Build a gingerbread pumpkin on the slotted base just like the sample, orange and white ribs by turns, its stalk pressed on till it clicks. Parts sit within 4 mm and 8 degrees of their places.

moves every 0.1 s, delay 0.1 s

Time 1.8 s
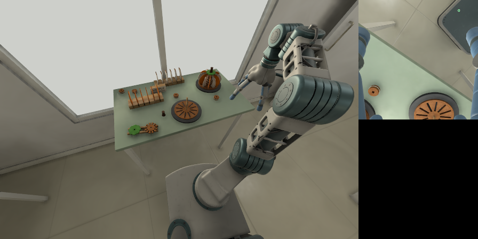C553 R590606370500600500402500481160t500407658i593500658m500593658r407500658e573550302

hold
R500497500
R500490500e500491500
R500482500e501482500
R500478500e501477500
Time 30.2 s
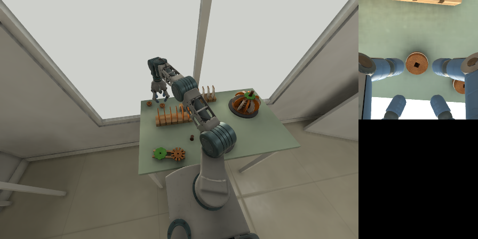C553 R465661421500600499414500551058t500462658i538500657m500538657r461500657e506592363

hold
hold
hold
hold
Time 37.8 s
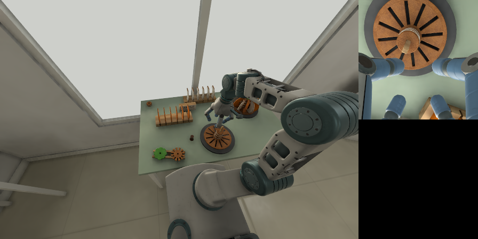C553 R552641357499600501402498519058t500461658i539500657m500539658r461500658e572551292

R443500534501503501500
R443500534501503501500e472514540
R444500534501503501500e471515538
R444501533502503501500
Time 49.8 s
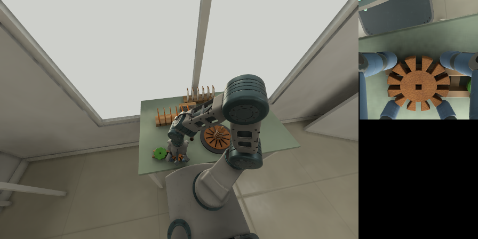C553 R499677319500600500431500573083t500449658i552500658m500551657r449500658e541555306

R500498500t500501500i499500500m500499500r501500500
R501488501t500504499i493500499m500493499r507500499
R504477502t500508498i487500497m500486497r513500497
R512469506t500512497i482500496m500482496r517500496
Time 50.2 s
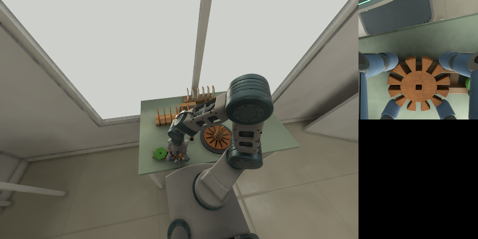C553 R499674319500600500431500573080t500451658i550500658m500550658r451500658e543554306

R521465510500499500500
R532461515500497500500
R540460518500496500500t500510498
R546465520500495499500
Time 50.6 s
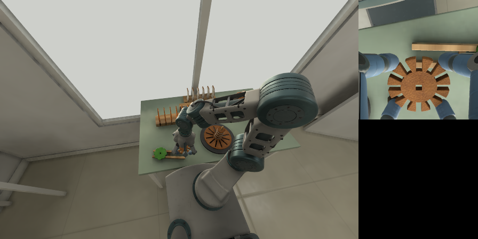C553 R509659324499600500429499571078t500452657i549500658m500549657r452500657e559550301

R550471522500495499500
R553479525500494499500
R555486526500494499500
R556491526500494499500
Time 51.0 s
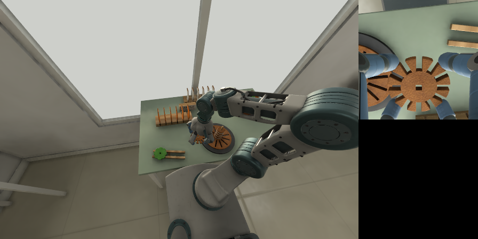C553 R530647334499600500424499565078t500452657i549500658m500549657r452500657e574549289

R556492526500495499500
R556493526501495499500
R554494525501496499500
R544495520
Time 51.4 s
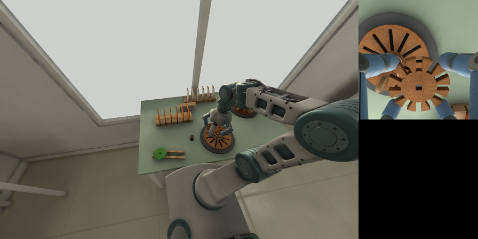C553 R553644344498600500419499559078t500452657i549500658m500549657r452500657e575549282

R532496515500499499500
R517498509
hold
hold
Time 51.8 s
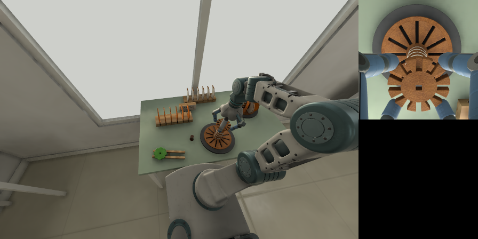C553 R564643350499600500418499557078t500452657i549500658m500549657r452500657e574549284

R500500500501500499500
hold
hold
R500505499
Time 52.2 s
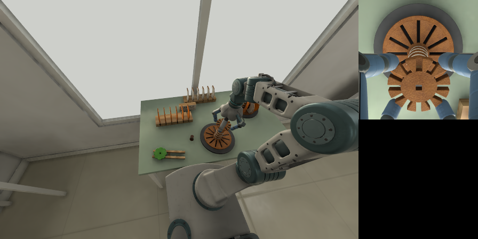C553 R564643350499600500418499557078t500452657i549500658m500549657r452500657e574549284

R501510499499500500500
R501512499
R500512500
R500516499
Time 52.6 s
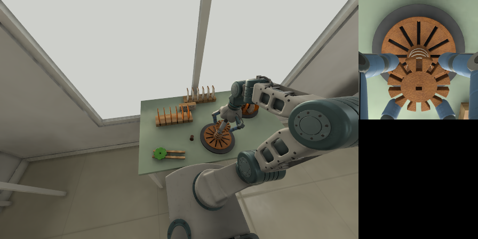C553 R565647349499600499418500557078t500452657i549500658m500549657r452500657e574549285

R500519500
R500518500
R500513500
R500507500i483501496r515501497
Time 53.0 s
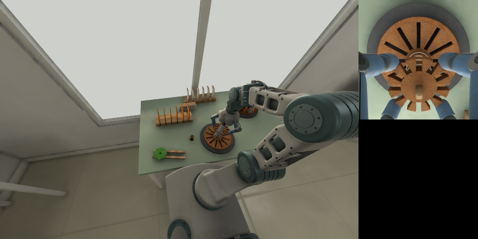C553 R565654349499600499418500557078t500452657i549500658m500549657r452500657e574549289

Ri483501496r516501497
Ri483501496r516501497
Ri483501496r516501497
Ri483501496r516501496
Rt500505499i492501498m500491498r508501498
Rt500501500i501500500m500500499r499500500
Rt500498500i502500500m500502500r498500500
Rt500496500i504500500m500504500r496500500
Rt500489500i510500500m500510500r490500500
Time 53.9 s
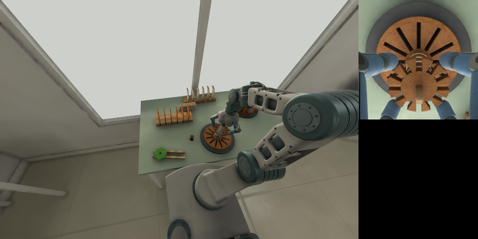C553 R565655349499600500418500557082t500450657i551500658m500551657r450500657e573549290

Rt500489500m500510500
Rt500493500i506500500m500506500
Rr497500500
R499493500r499500500
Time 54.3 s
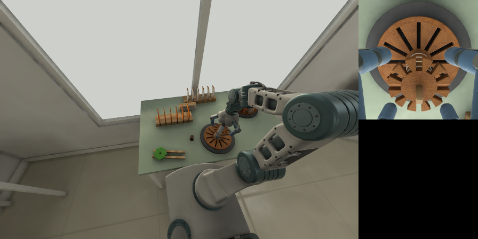C553 R565655349499600500418500557101t500440657i560500658m500560657r441500657e573549290

R497480501
R488465503500503500500t500512500i488500500m500488500r512500500
R476454507500509501500
R463455511500517501500t500512500i488500500m500488500r512500500
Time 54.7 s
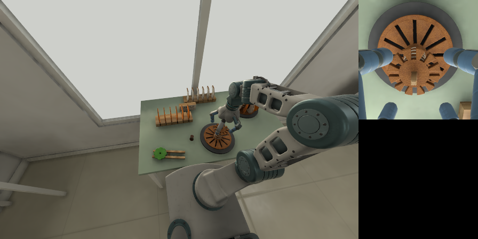C553 R561644350499600500420499560090t500446658i555500658m500555657r445500657e574549287

R451463514499525502500t500512500i488500500m500488500r512500500
R442476517499530502500t500512500i488500500m500488500r512500500
R437489519500530502500t500512500i487500500m500488500r512500500
R434498519501529502500t500512500i487500500m500488500r512500500
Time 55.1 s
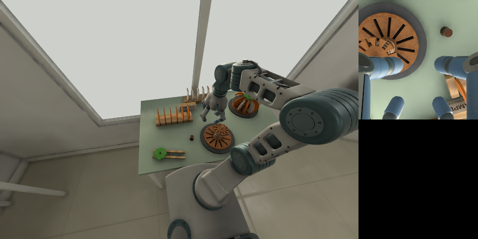C553 R541631356498600501447498585061t500461658i541500658m500541657r460500657e571549290

R433500519501529503500t500512500i487500500m500489500r512500500
R434500519501529503500t500512500i487500500m500488500r512500500e472503537
R434501519501529502500t500506500i494500500m500489500r505500500e468505536
R435501518502529502500t500504500i495500500m500495500r505500500
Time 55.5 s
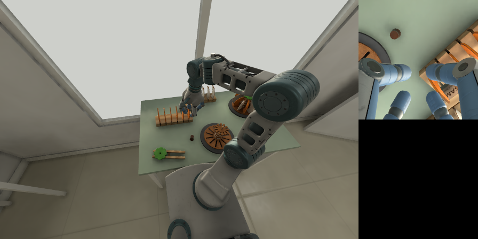C553 R513630364496600503486496599033t500475658i526500658m500528657r473500658e561549305

R434501519502529502500i498500500m500499500r501500500
R434504519502529502500t500505498i493500497m500496498r507500498
R436509519502530502500t500501500i498500500m500498500r503500500
R441520517502529502500
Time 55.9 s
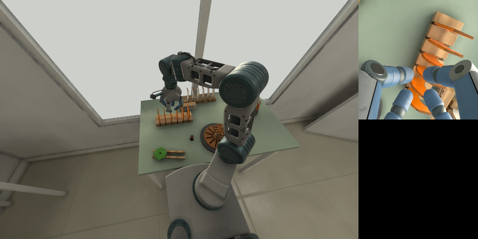C553 R486631372497600507528494596024t500479657i521500657m500523657r477500657e543552319

R450534515502525501500i502500501
R463540512502517501500
R477536508502508501500
R490525504
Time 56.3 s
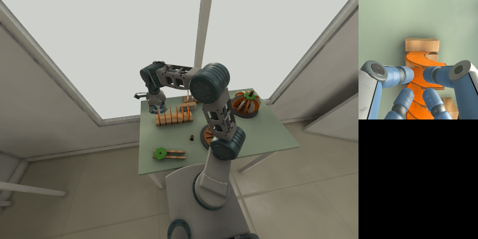C553 R467645377499600509556493582025t500478658i522500658m500522657r478500658e524559329

R497511501
R500503500
R501500500500500500500
hold
hold
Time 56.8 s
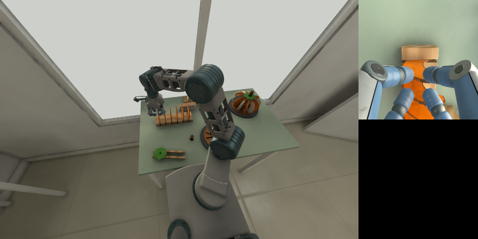C553 R465649378498599510557493582025t500478658i522500658m500522657r478500658e520561330

R501509502
R502517503501501500500t500505500i495500500m500495500r505500500
R502519503e497509504
R500516501t500506500i495500500m500495500r505500500
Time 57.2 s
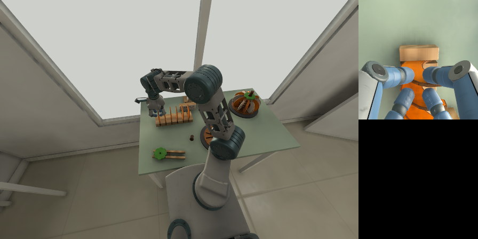C553 R466654379499599511558492581021t500481658i520500658m500520657r480500658e520561331

R500509500t500506500i495500500m500495500r505500500
Rt500506500i495500500m500495500r505500500
Rt500500499i495500500m500499500r501500500
Rt500503498i497500498m500497498r504500498
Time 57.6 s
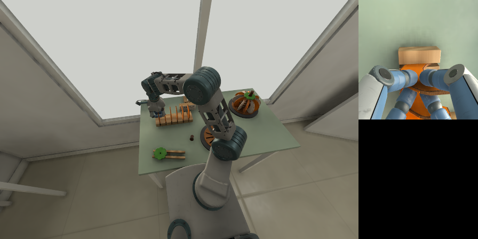C553 R465657379498599511558492581012t500486659i516500658m500516658r484500658e519563332

Rt500506496i493500495m500492495r509500495
R500498500t500507497
R500488500
R500476500i494500497m500493497
